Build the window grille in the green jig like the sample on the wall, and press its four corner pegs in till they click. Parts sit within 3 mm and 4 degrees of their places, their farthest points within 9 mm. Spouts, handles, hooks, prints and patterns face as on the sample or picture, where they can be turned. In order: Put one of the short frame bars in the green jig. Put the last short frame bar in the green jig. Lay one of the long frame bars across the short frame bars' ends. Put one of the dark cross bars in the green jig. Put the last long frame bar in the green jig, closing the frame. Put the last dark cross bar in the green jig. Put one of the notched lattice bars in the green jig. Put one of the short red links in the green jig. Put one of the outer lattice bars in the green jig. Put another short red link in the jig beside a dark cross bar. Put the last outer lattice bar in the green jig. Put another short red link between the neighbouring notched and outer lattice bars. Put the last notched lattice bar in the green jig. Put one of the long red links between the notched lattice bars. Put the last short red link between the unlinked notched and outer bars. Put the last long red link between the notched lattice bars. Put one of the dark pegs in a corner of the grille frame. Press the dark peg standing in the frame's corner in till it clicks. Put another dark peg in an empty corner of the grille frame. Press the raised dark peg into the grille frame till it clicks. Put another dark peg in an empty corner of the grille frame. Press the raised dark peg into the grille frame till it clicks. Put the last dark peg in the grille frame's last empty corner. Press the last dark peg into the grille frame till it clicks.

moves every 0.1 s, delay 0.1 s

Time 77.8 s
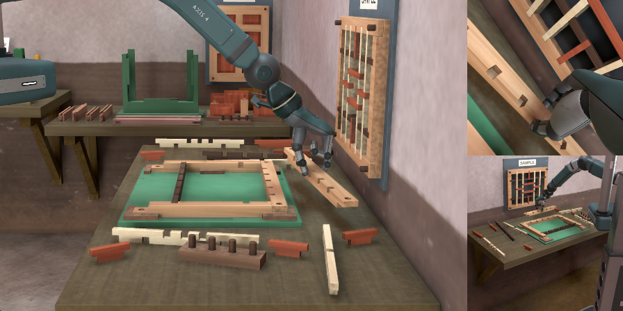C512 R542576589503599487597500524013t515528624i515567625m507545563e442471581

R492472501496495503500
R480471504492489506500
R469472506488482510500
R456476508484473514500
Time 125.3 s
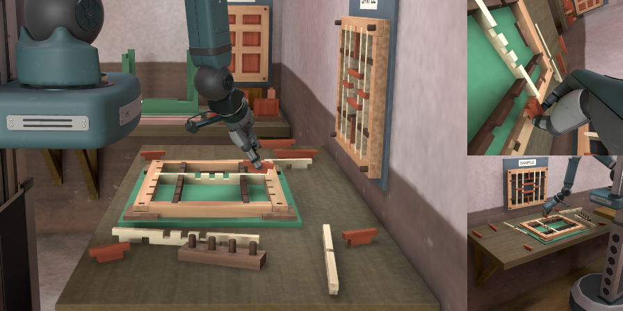C512 R512576600546589498508498600001t516536624i516558625m506545562e476442553

R498504504500500501500
hold
hold
hold
R502504499501500498500
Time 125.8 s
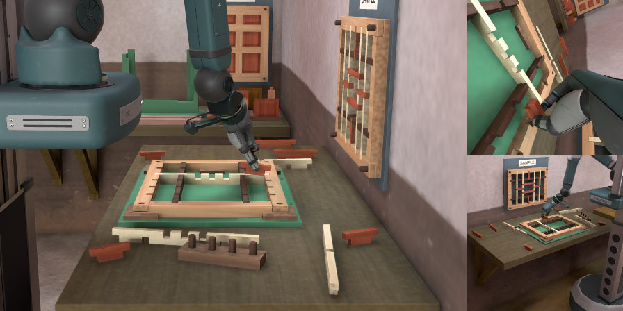C512 R511577602544590498508498600001t516536624i516558625m506545562e476444554

R504509499502500497500
R504512499
R502512500501500499500
R500510500
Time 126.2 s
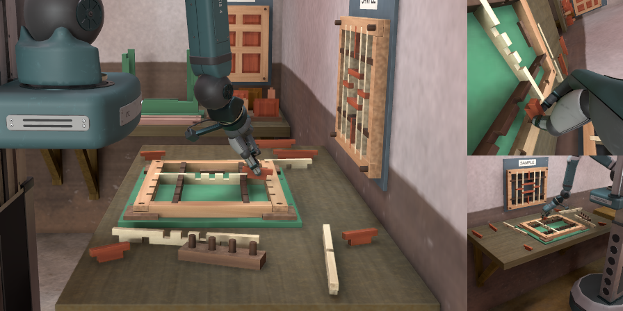C512 R512580602546589500507496600001t516536624i516558625m506545562e478447556

R499509500
R500507500
R500506500
R499505500
